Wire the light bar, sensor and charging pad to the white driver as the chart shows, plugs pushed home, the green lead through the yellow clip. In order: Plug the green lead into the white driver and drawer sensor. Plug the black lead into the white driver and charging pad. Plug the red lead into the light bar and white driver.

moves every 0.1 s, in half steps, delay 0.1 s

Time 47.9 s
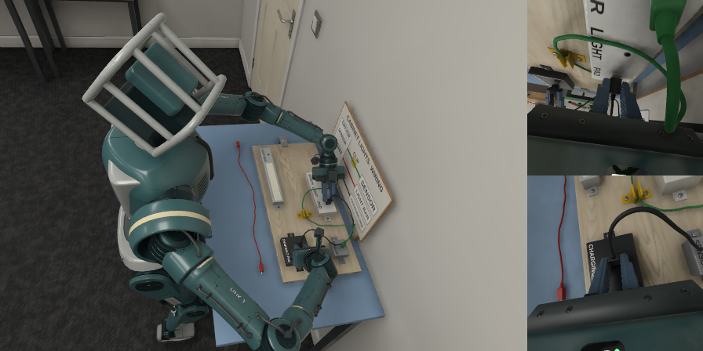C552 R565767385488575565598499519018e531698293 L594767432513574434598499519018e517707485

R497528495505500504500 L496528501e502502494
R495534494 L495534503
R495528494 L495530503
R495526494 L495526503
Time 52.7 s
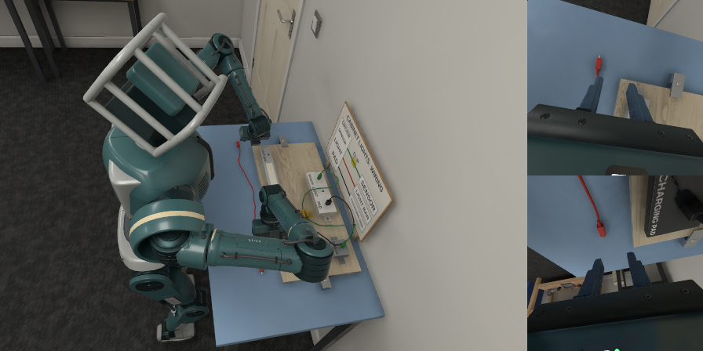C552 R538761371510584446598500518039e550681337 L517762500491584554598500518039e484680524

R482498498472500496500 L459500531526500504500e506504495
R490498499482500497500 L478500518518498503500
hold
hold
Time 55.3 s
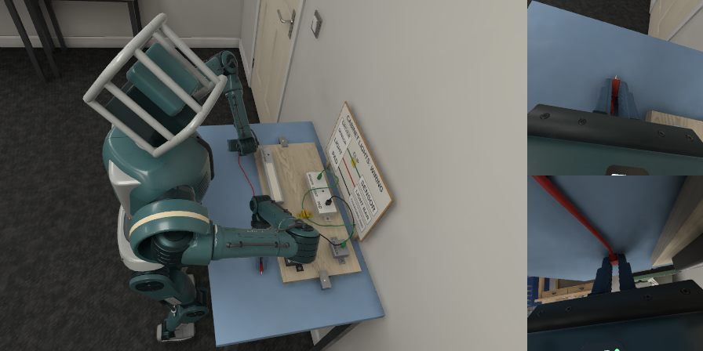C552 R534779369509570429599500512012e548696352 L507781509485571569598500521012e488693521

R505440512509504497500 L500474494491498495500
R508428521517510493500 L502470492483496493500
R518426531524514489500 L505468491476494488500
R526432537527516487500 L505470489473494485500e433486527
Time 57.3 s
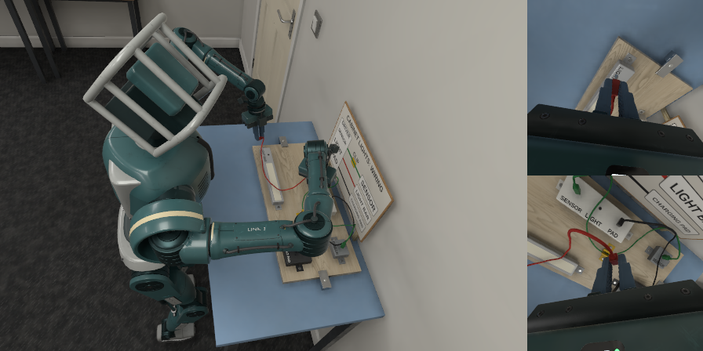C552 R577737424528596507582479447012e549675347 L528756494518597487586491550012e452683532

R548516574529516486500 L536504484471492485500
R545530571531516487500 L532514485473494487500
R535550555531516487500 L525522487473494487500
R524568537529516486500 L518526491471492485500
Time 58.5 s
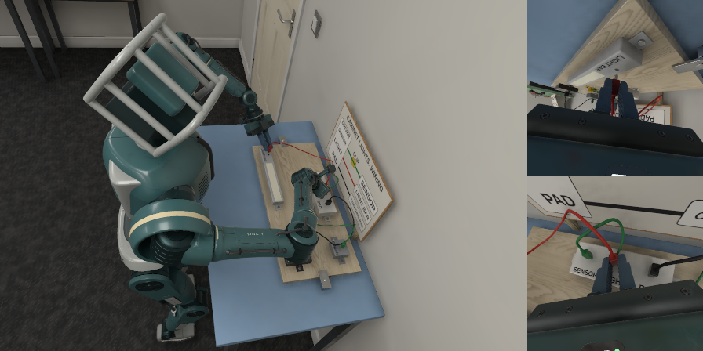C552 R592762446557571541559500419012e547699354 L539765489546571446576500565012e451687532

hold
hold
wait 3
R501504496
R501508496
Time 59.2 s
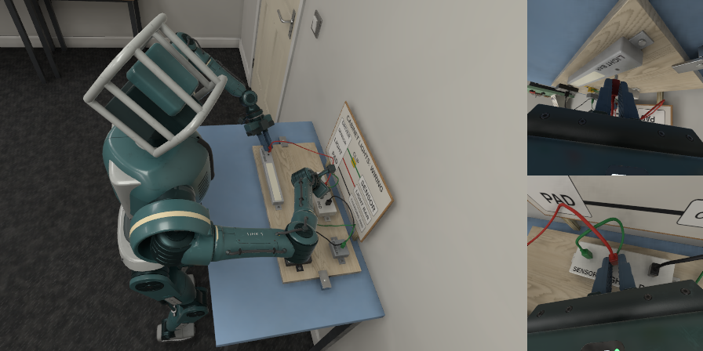C552 R592762446557571541559500419012e547699354 L539765488546571446576500565012e451687532

R498510506
R497506518
R496502528
R496498526
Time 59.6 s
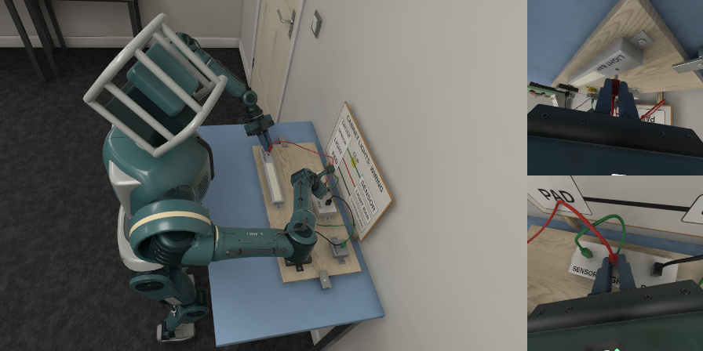C552 R592763446557571541559500419012e546701355 L539765488546571446576500565012e451687532

R497496510
R502494488
R506492475
R507494471
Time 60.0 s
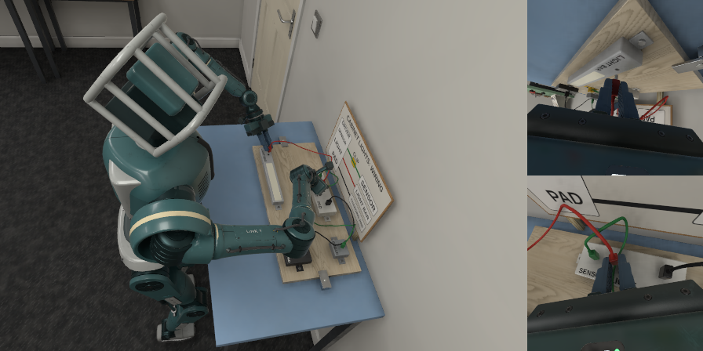C552 R592763449557571541559500419012e546701357 L539765489546571446576500565012e451687532

R503496482
hold
R500500500
hold
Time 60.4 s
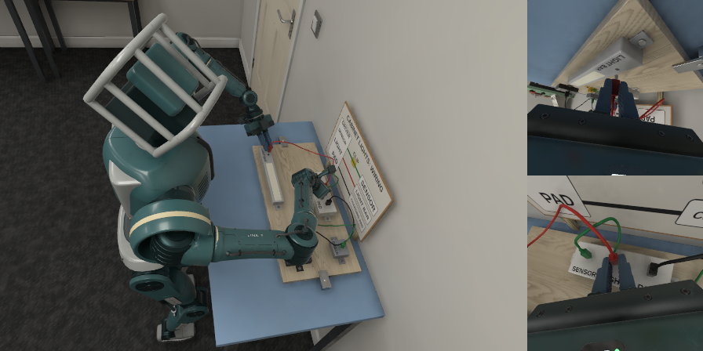C552 R592762445557571542559500419012e547700353 L539765488546571446576500565012e451687532

L500500500
R501506498500502500500 L497506501
R501512498 L497510501
R500512500 L500510500
R499510502 L500510500
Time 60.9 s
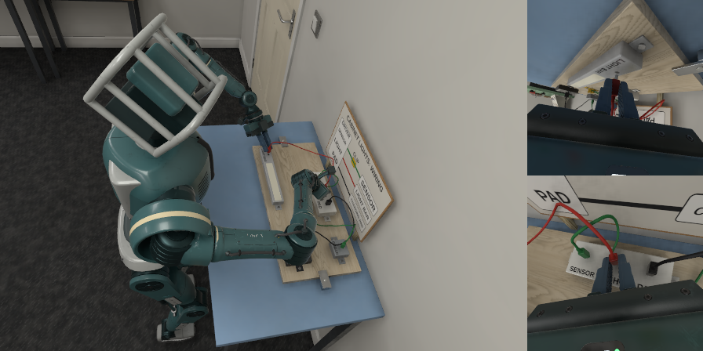C552 R593763445557571541558500419012e546701353 L539767489546571446576500565012e451688532

R500514500 L497516501
R499518497 L497518501
R499516497 L497516503
hold
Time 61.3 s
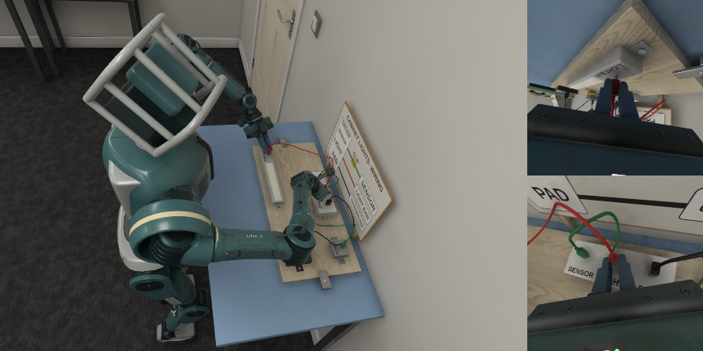C552 R593765445558570542558500419012e546703354 L539769488547570446576499565012e452689531

hold
R497516495 L497514503
R497520497e500498506 L497518503
R497526495 L495526503
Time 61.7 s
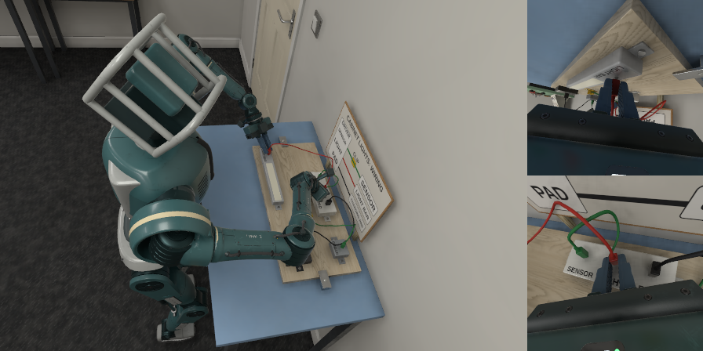C552 R593766445558569542558500419012e546703354 L539769488547570446576500565012e452689531

R496532492 L494532505
R496532492 L492528504
L492522504
R497514495 L495514503
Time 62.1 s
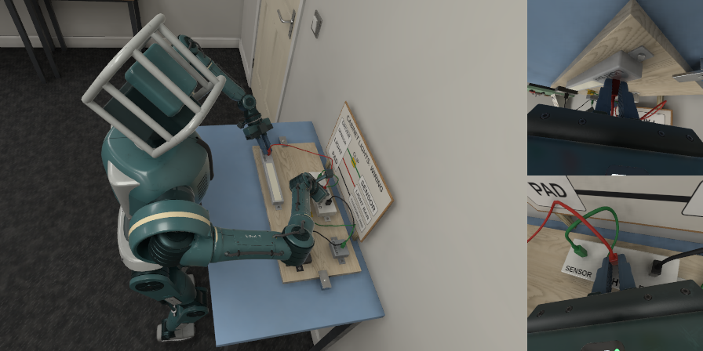C552 R593767445559569543559500419012e546704354 L539770488548569445576499565012e453690531

R499502497 L497502501
R499498497 L499498502
R498494499 L499494502
L499494502502498501500
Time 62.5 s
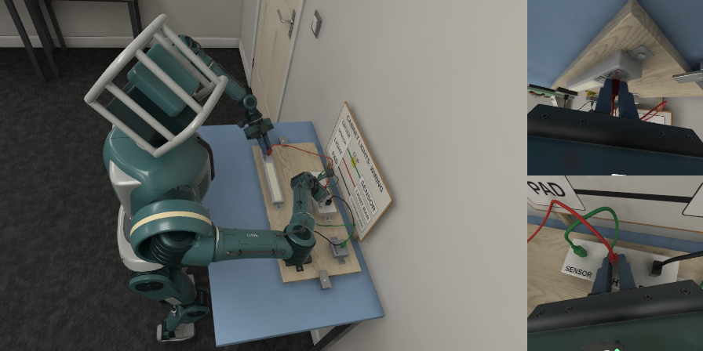C552 R593767445557571541558500419012e546703354 L539770488546570446576500565012e452689531

hold
hold
R498498499 L498498499500500500500
hold
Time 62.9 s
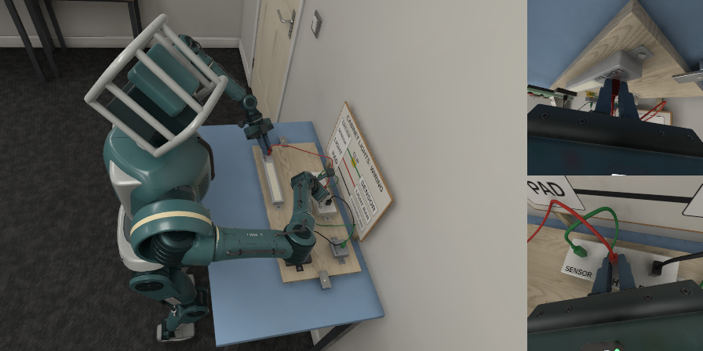C552 R593767445557571541558500419012e546703355 L539770488546571447576500565012e452689531

hold
hold
L500500500
hold
hold
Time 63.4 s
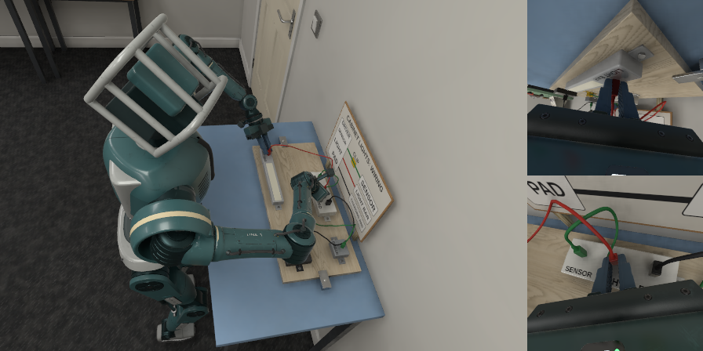C552 R593767445557571541558500419012e546703355 L539770488546571447576500565012e453689531

hold
R500500500500500500517 L500500500500500500517
hold
hold
hold
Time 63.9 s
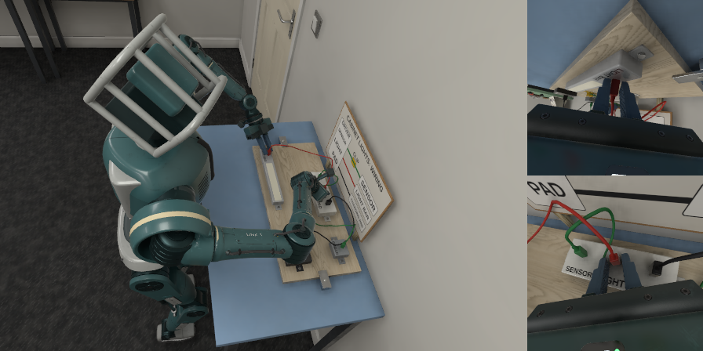C552 R593767445557571541558500419027e546703355 L539770488546571447576500565021e453689531

L498500499
R492488493 L494488506
R480472483500500500531 L483472520501500498531
R465456472 L472458535
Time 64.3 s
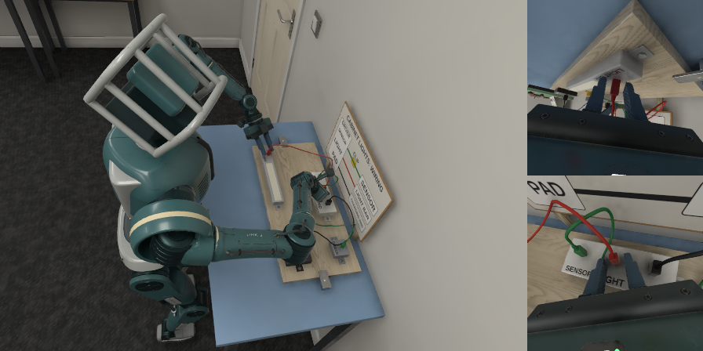C552 R592766445557571541558500419029e546702354 L539769489546571447576500565029e452689532

R451448464 L464450548
R440448458e510468449 L465450558
R435454455e507470452 L465456565
R431462451e503478451 L467462572
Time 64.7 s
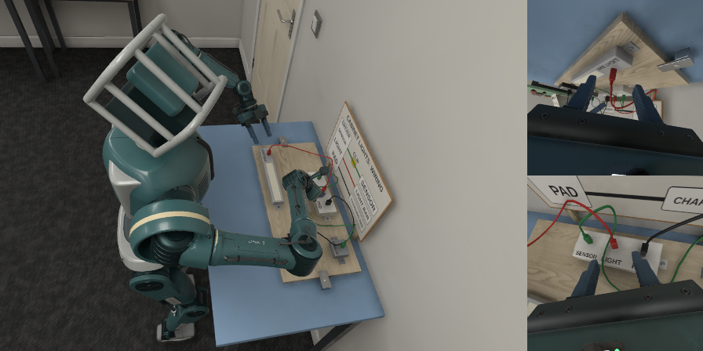C552 R584757439557571541558500419053e548697344 L533761497546571447576499565060e440685531

R430470449e500484452 L468468576
R428474448 L471472579
R426476448 L471474579
R436478455 L477478568
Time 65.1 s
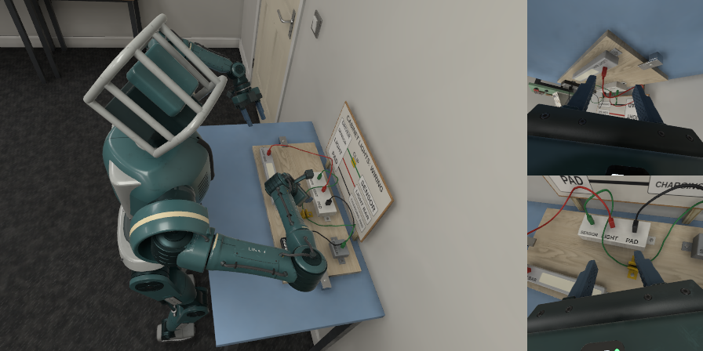C552 R567748427558571541558500419060e549693333 L525752515547571447576500565060e432682530

R450484466 L482484553
R470492480 L491492531
Re501492498 L496498511
hold
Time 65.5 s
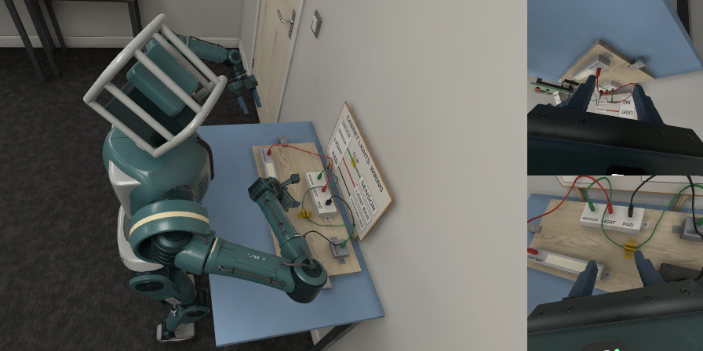C552 R556745419558571541558500419060e548693327 L521748526547571447576500565060e430682529

R500500500 L500502500
hold
hold
hold
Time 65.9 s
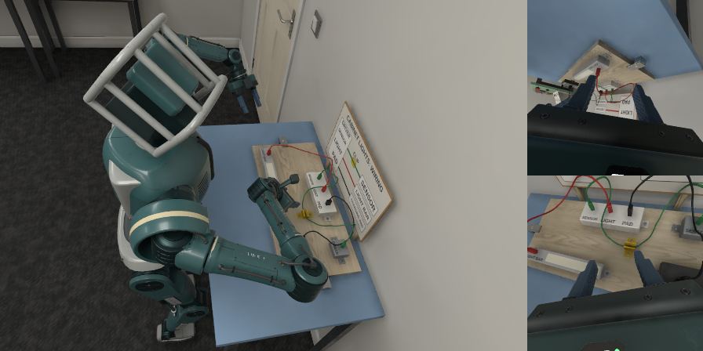C552 R556745419558571541558500419060e548692327 L521748527546571447576500565060e430681529

hold
hold
hold
hold
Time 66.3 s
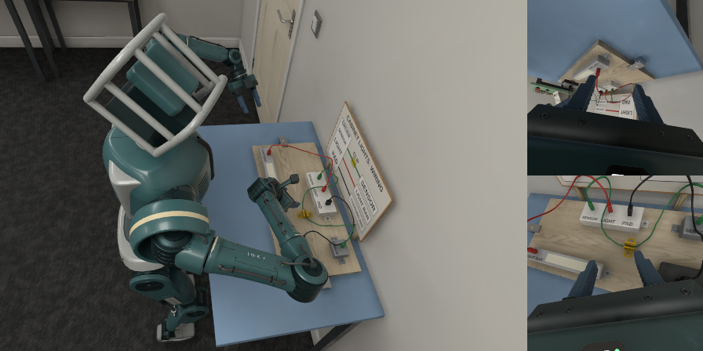C552 R556745419558571541558500419060e548692327 L521748527546571447576500565060e430681529

hold
hold
hold
hold
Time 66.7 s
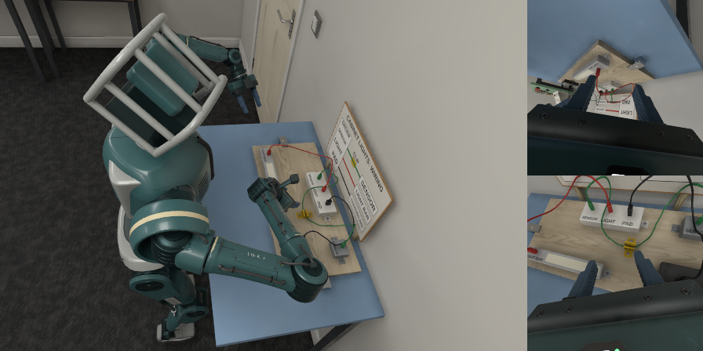C552 R556745419558571541558500419060e548692327 L521748527546571447576500565060e430681529

done
